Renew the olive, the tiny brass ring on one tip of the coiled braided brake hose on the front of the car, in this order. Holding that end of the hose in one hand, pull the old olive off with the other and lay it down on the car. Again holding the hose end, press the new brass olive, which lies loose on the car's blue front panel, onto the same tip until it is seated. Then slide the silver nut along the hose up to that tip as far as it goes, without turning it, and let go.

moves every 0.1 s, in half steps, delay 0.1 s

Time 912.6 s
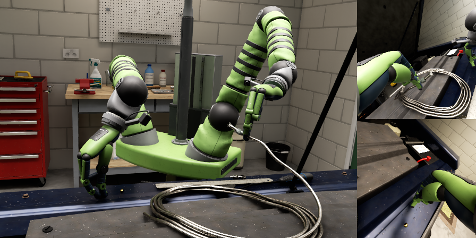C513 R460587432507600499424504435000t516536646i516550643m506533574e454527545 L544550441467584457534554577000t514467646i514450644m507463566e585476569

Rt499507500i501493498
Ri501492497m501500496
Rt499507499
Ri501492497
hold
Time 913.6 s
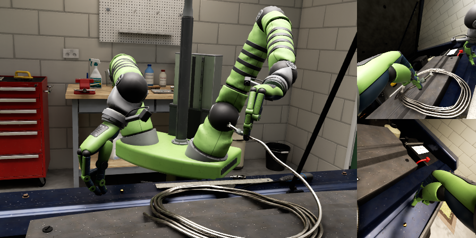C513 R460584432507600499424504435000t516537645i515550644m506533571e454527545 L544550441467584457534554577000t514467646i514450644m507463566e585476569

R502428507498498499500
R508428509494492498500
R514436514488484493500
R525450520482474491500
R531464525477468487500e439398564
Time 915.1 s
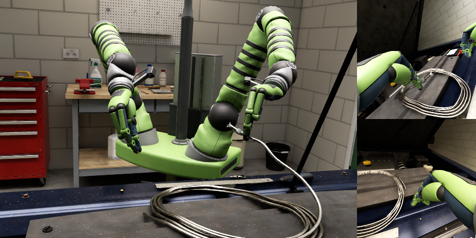C513 R479561441539587471471482406000t516538646i515550644m507534570e433496569 L544550441467584457534554577000t514467646i514450644m507463566e585476569

R548478533462470480500
R551478536461472479500
R551476536461476479500
R549474534459480478500
R547472530456484478500
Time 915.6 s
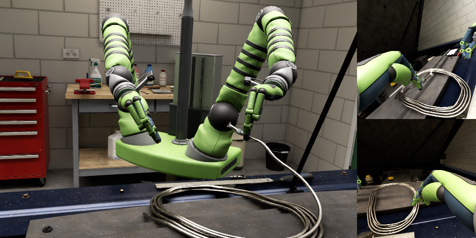C513 R491556447557571460485461409000t516538646i515550644m507534570e441489576 L544550442467584457534554577000t514467646i514450644m507463566e585476569

R547474530453488478500
R550476530452492480500
R552478531452496480500
R553478532451498481500
R553478532451500481500
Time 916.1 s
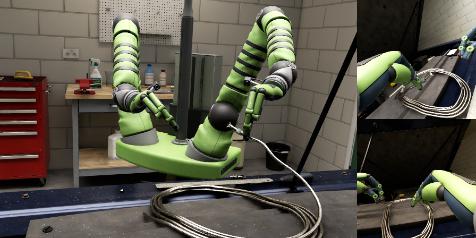C513 R501550452570547445483436425000t516537646i515550644m507534570e451488577 L544550441467584457534554577000t514467646i514450644m507464566e585476569

R553480532450502483500
R555480531450506483500e551530469
R556482532451508484500e557534467
R557484528453510485500
R559488519457510486500
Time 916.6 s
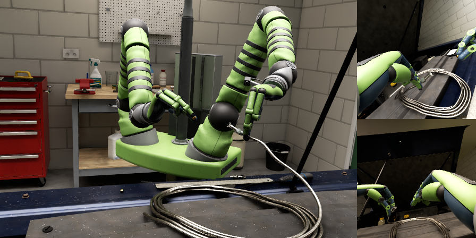C513 R512544457571518432473418450000t516537646i515550644m507534570e460492572 L544550441467584457534554577000t514467646i514450644m507464566e585476569

R560496505465508490500t500507499i501490495
R561506488478506493500
R557514477
R550518473
R537516479498500499500
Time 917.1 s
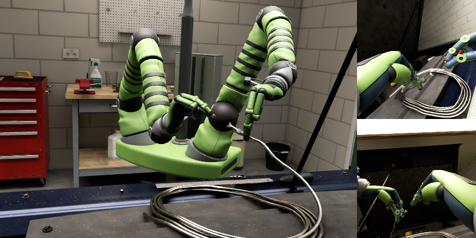C513 R524544455569500427466412467000t517537645i515549643m507534570e470501565 L544550441467584457534554577000t514467646i514450644m507464566e584476569

R523510488
hold
hold
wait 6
R504498501
R511500496
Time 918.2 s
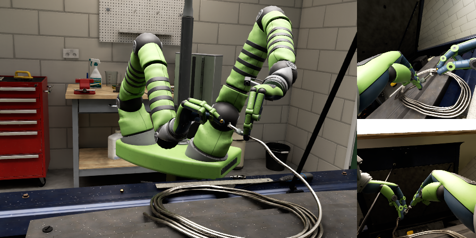C513 R528546453569500427466412468000t517537645i515550643m507534570e473505563 L544550441467584457534554577000t514467646i514450644m507464566e585476569

R515502494
R515504494
R510502498
hold
hold
